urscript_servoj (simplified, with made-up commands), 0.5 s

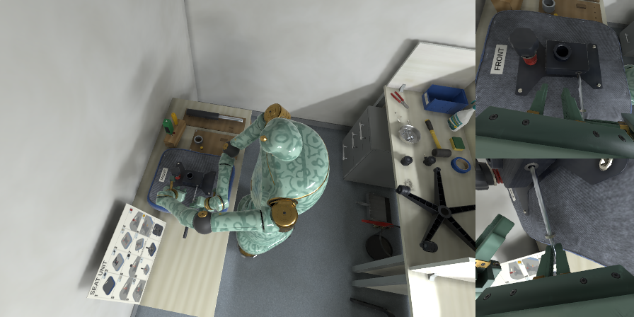R joints 49 -6 -91 76 28 -106 41, 464 82 102, 76 -9 -64, -64 10 -76, 7. L joints 89 8 -125 52 -44 61 -110, 529 5 148, -18 -55 -81, -95 32 -1, 28. Torso joints 394. Base. Camera 263 524 1517, -3 -47 -88, -100 -2 4
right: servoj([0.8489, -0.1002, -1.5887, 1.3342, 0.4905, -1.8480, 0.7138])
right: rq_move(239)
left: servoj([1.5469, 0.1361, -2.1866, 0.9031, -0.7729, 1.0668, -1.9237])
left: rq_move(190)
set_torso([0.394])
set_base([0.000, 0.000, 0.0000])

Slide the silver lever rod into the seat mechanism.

right: servoj([0.8429, -0.0726, -1.5856, 1.3697, 0.4864, -1.8569, 0.7176])
right: rq_move(255)
set_base([0.000, 0.000, 0.0001])
